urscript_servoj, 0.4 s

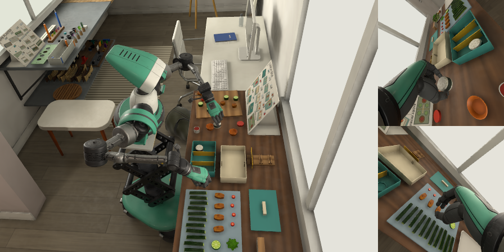R joints 57 125 -49 120 118 -48 -11, 371 -456 1056, 0 0 -100, 98 17 -1, 13, tips 15 33 125, 24 61 125, 6 61 125, -10 40 66, -21 39 59. L joints 85 58 -81 129 68 -49 1, 434 48 961, 28 -2 -96, -32 94 -12, 24, tips 15 -19 124, 15 -73 125, 6 -44 71, -10 -41 63, -22 -39 56. Torso joints 244. Base. Camera 475 -1284 2214, -11 72 -69, 99 9 -7
servoj([1.0032, 2.1816, -0.8604, 2.0985, 2.0575, -0.8434, -0.1847]) # right
rq_move(221) # right
set_thumb([0.015, 0.033, 0.125]) # right
set_index([0.024, 0.061, 0.125]) # right
set_middle([0.006, 0.061, 0.125]) # right
set_ring([-0.010, 0.040, 0.066]) # right
set_little([-0.021, 0.039, 0.059]) # right
servoj([1.4804, 1.0179, -1.4206, 2.2570, 1.1932, -0.8502, 0.0125]) # left
rq_move(192) # left
set_thumb([0.015, -0.019, 0.124]) # left
set_index([0.015, -0.073, 0.125]) # left
set_middle([0.006, -0.044, 0.071]) # left
set_ring([-0.010, -0.041, 0.063]) # left
set_little([-0.022, -0.039, 0.056]) # left
set_torso([0.244])
set_base([0.000, 0.000, 0.0000])

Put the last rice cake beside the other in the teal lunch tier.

servoj([1.0059, 2.1826, -0.8598, 2.0971, 2.0609, -0.8461, -0.1871]) # right
rq_move(220) # right
set_ring([-0.010, 0.040, 0.065]) # right
servoj([1.4799, 0.6761, -1.4449, 2.2914, 0.7477, -1.2215, 0.6919]) # left
rq_move(231) # left
set_thumb([0.015, -0.022, 0.124]) # left
set_index([0.015, -0.070, 0.125]) # left
set_little([-0.021, -0.039, 0.056]) # left
set_torso([0.243])
set_base([0.000, 0.000, -0.0002])
